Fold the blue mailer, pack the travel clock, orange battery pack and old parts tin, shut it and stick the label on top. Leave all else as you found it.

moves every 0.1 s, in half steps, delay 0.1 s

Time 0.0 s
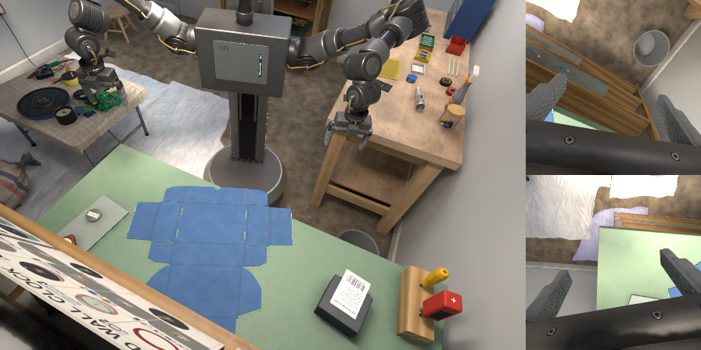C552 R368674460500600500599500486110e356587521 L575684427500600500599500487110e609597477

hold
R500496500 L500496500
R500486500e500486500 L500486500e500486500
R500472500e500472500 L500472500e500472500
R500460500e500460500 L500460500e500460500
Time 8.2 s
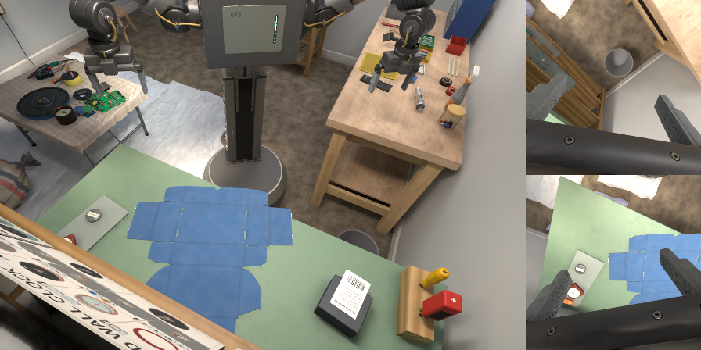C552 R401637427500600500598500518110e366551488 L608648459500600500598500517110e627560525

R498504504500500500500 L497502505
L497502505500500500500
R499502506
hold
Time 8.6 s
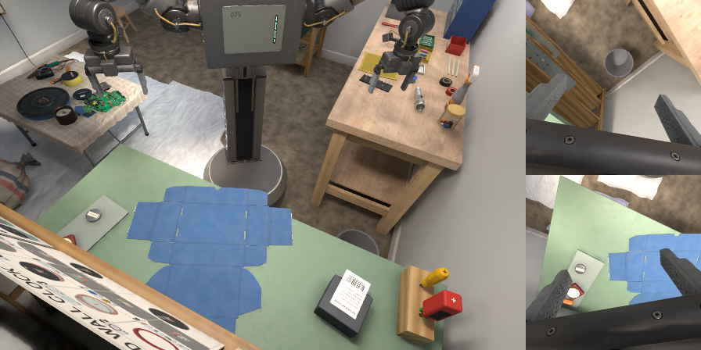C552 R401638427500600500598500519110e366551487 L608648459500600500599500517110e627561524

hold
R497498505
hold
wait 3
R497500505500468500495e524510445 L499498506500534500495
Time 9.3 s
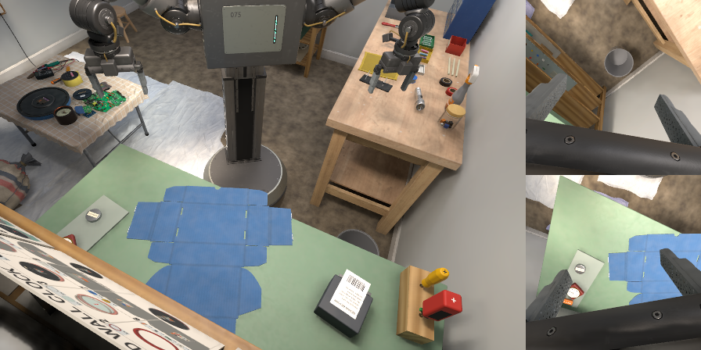C552 R401638427500600500598500519110e366551487 L608648459500600500599500517110e627561524

R497500505500434500491 L499498506500570500491
R499502506500418500500 L497498505500586500500
R499500506500418500496 L497500505500586500488
R499498506500418500500e527504447 L499500506500586500500
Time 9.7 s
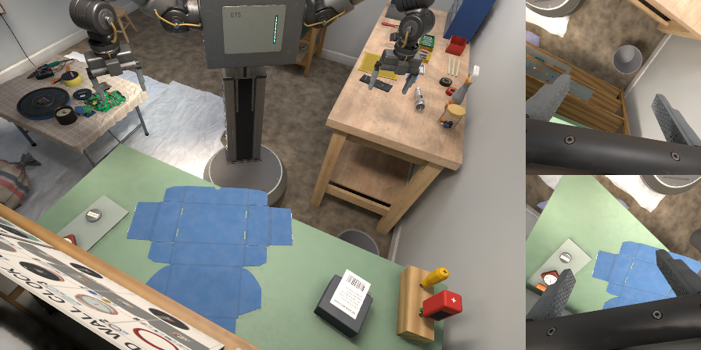C552 R401638427500600500584500554101e365553487 L608648459500600500597500477101e626560525

R499498506500416500495 L499500506500588500495
R496500507500418500500e529502447 L497498505500586500500
R494500506500418500500 L497498505500588500500
R497500505501418498500 L499500506500588500500
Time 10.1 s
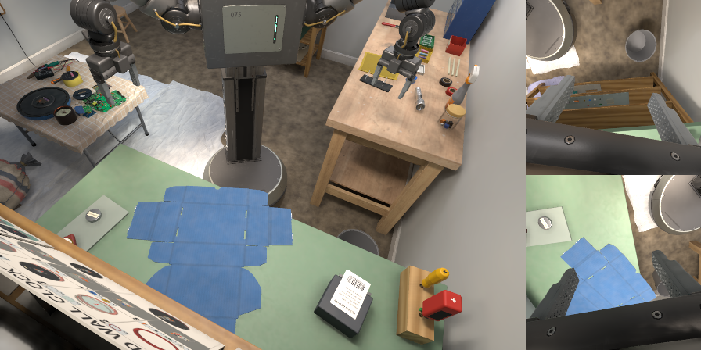C552 R402638427500600499539501592092e364554486 L608648459500600500565500424092e625558525

R499500506500418500500 L500500504500588500500
R499500506500418500500 L500500504500586500500e481498444
R499500506500418500497e535498449 L499498506500588500497e493512446
R497498505500418500500e528506445 L499498506500586500497
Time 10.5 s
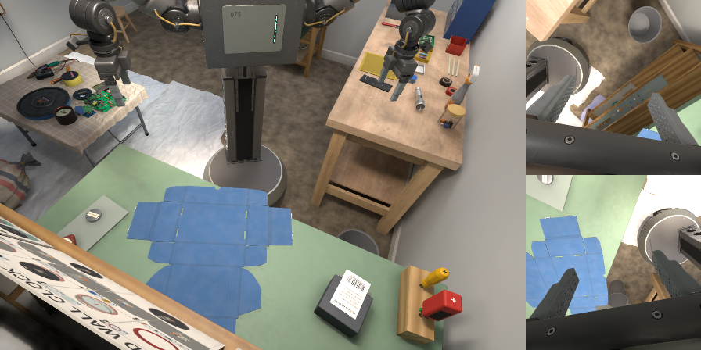C552 R401638427500600500481500598092e365553487 L608648459500600500507500400092e624556525

R497500505500418500497 L499500506500586500500
R497500505500418500500 L497500505500586500500
R497500505500416500500 L497498505500588500500
R499500506500418500500 L499498506500586500500e481498444
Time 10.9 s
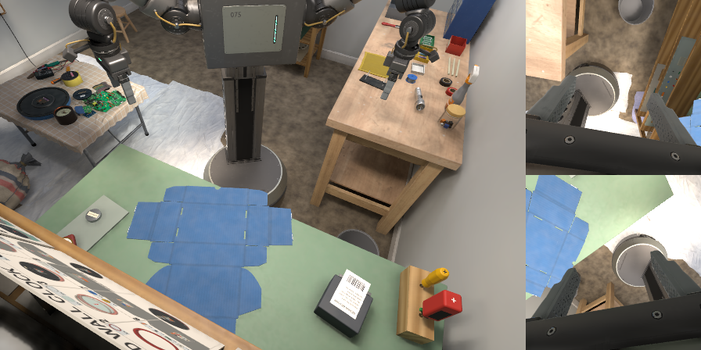C552 R401638427500600500429500570089e364554486 L608648459499600500447500415089e624557525

R499500506500422500500 L499500506500582500500e495514443
R499498506500450500500 L499500506500552500500
L500500504500520500500
R497500505
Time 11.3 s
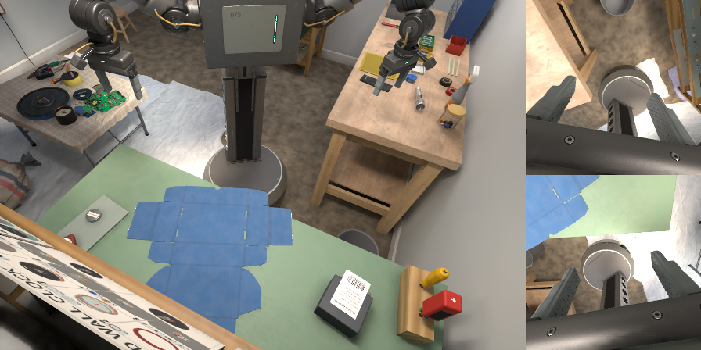C552 R402638427500600500403500526089e365552487 L608648459500600500411500454089e625558525

hold
hold
hold
hold
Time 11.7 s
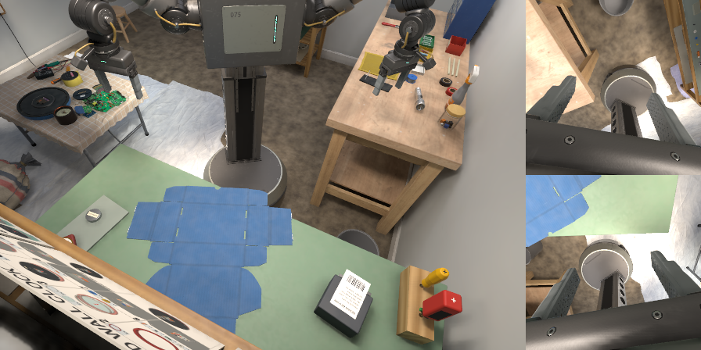C552 R401638427500600500403500525089e365552487 L608648459500600500410500456089e625558524

R497498510 L499500511
hold
R497500510
hold
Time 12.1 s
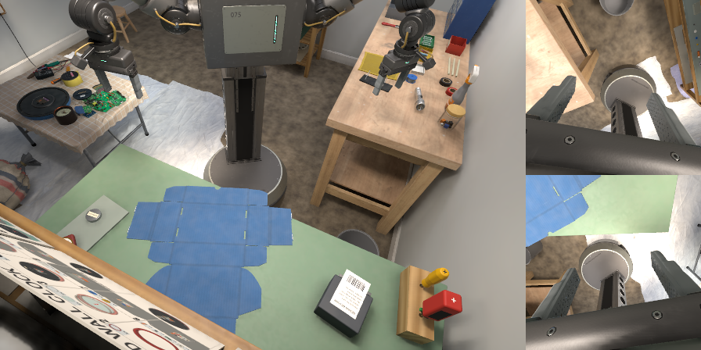C552 R401638427500600500403500525089e365552487 L608648460500600500410500456089e625558525

hold
hold
hold
hold
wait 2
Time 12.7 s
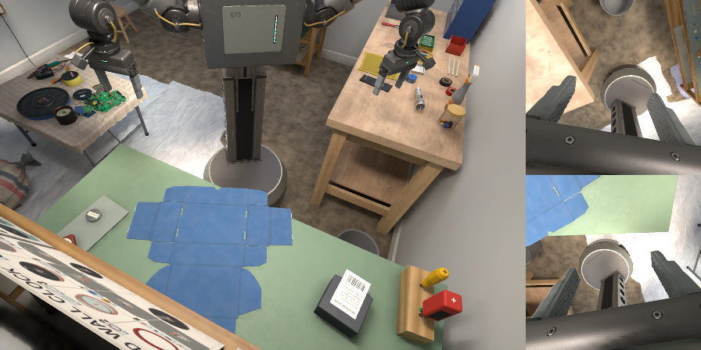C552 R401638427500600500403500525089e365552487 L608648460500600500410500456089e625558525

hold
R497500505 B504500500
B513500500
B526500500
B538500500
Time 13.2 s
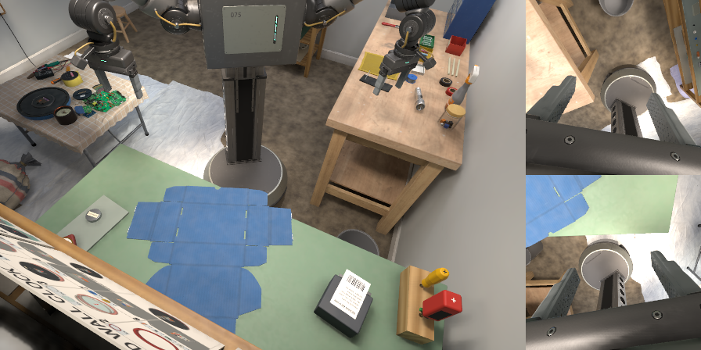C552 R402637426500600500403500525089e365552485 L608648458500600500410500456089e626558522

B548500499
B555500499
R506512464 B562500500
B563500501
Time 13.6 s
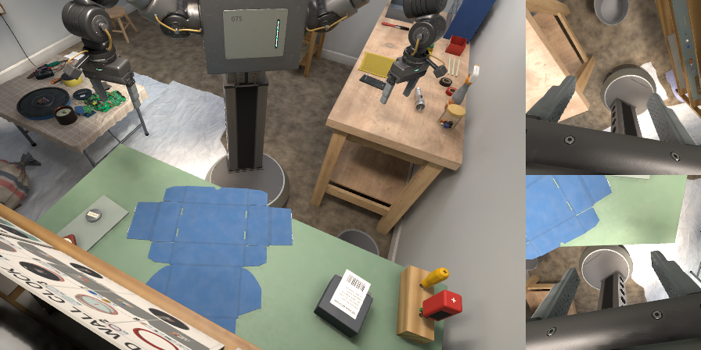C552 R404636410501600499403501526089e373551460 L611646442500600499410500456089e627558497

B562500500
R500500525 L499502522 B500500500
hold
L482470611
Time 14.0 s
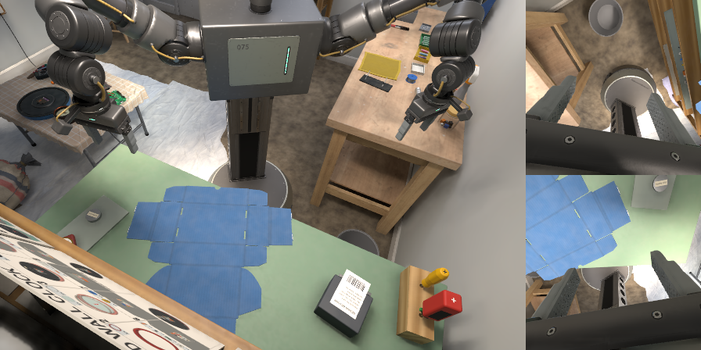C552 R410642378499600505403498526089e370553454 L616653410499600505410502456089e632558491

R481458638 L457468641
R492426664487476502500 L428450668503530495500
R503404673481464505500 L412434675500542496500
R514404649478460506500e589424483 L422430649498546495500
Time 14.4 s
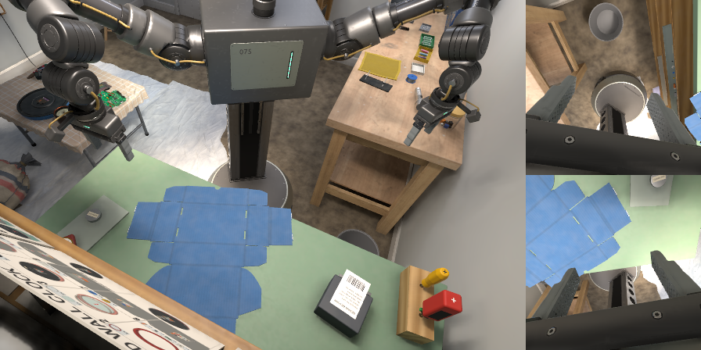C552 R406645381502600505407500537089e363559457 L620654413499600502417501445089e637563497

R515420593482466508500 L448444595499538493500
R517458507494482506500 L481478514
R519514417509502500500 L511530431517502502500
R546520379512494507500 L528546395521508503500 B500500500
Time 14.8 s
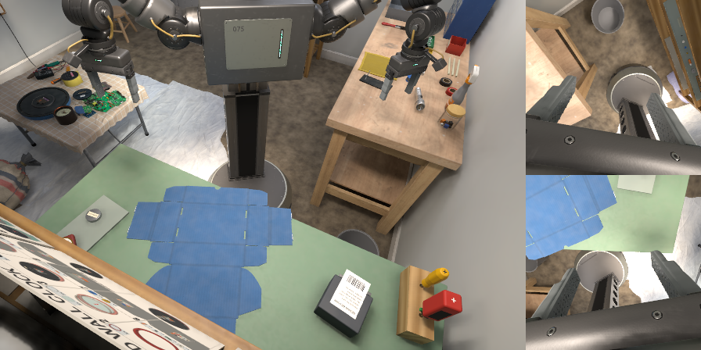C552 R404629413499600490402501519089e369550466 L607641444504600495407502464089e632557500

R566520402512494507500 L554544406511504504500
R573492454502500505500 L576526448495496504500
R562480500 L572516494
hold
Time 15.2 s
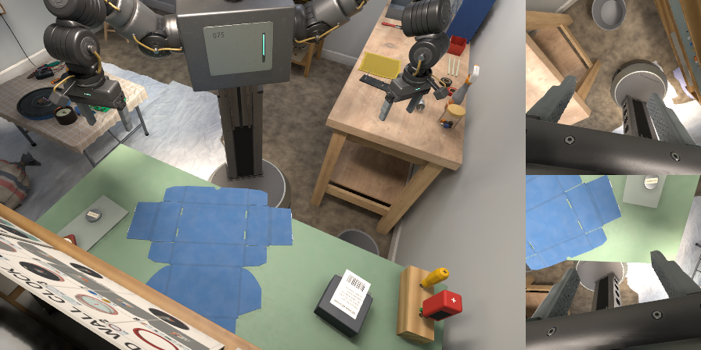C552 R405636391499600499402499518089e385544448 L607646424504600505406505465089e632560486

L503496499
R468514492
hold
hold
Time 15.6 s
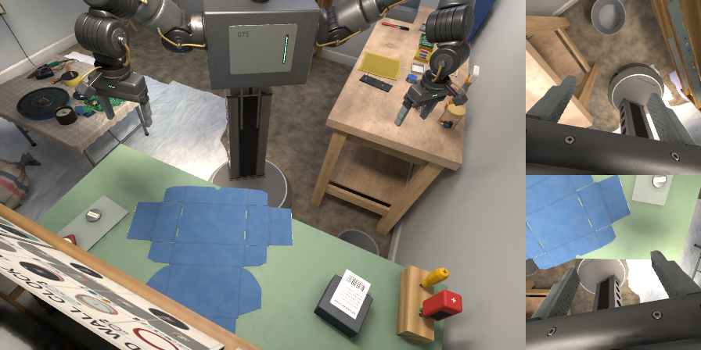C552 R417632391495600497402496518089e379546453 L619651423500600503407501464089e630558487

R451502535 L453470531497500496500
R483496527 L483488523
R522492521508502498500e532500447
R555494528524504493500e519514440 L538522493
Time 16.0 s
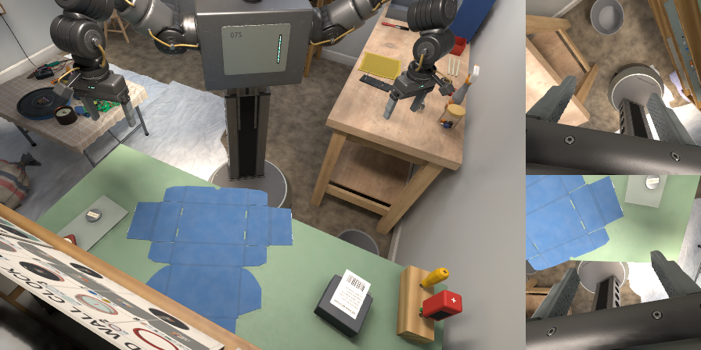C552 R404634395500600496402500519089e375548456 L607644426504600501406504465089e628555488

R569496536536506488500e504524447
R572494544541506484500
R566486550539506483500
R552478559538506480500
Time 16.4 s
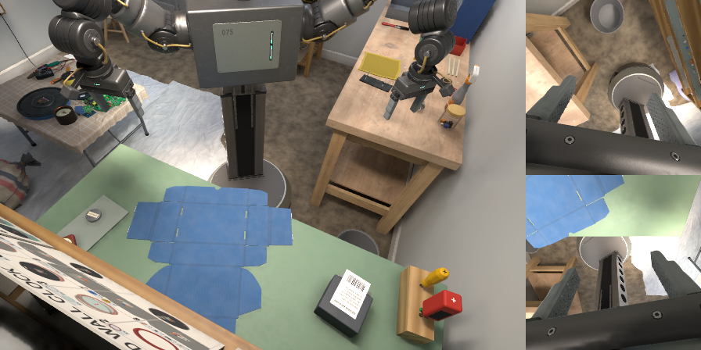C552 R411633403508598516403505523089e378549449 L610646426503600502407503464089e631559486

R535474565538508480500
R515474568538508477500
R495472571539508476500 L466480516
R485470569539510476500
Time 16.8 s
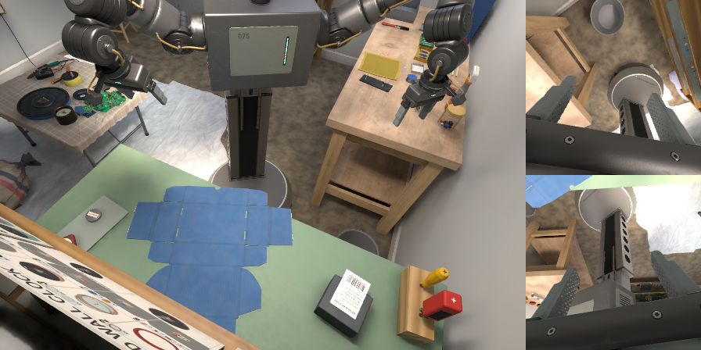C552 R426627412520589541405508529089e373553450 L617650423500600502407501464089e629557488

R495462563541510479500e540490456 L470484513
R523454554542508482500e548484454
R553442541539504483500 L521512503
R570432534533494477500
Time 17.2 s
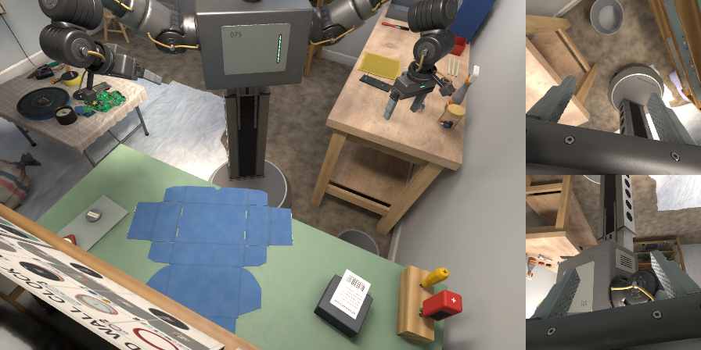C552 R422620425537570561409514538089e370555451 L608645426504600501406504465089e628556488

R570430530531490473500e539486462 L527514497
R552440522551508494500e581454460
R525466521555526517500e610426470
R506490522528524511500e586440481
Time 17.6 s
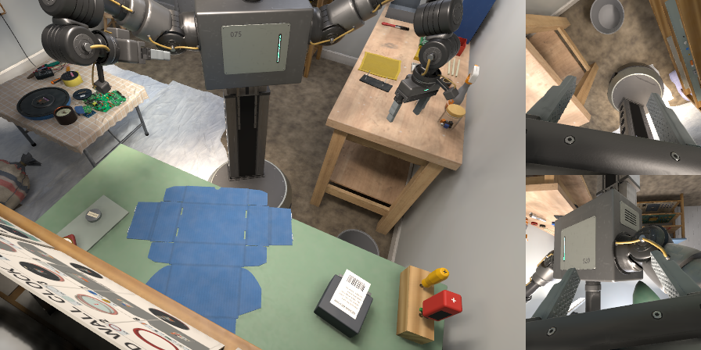C552 R430605428544546577410515542089e372556446 L612648425502600502407502464089e629557487

R491502529495502484500e543478480
R480508528488492477500e530496471
Re532498463
R501506510499500497500 L494498503
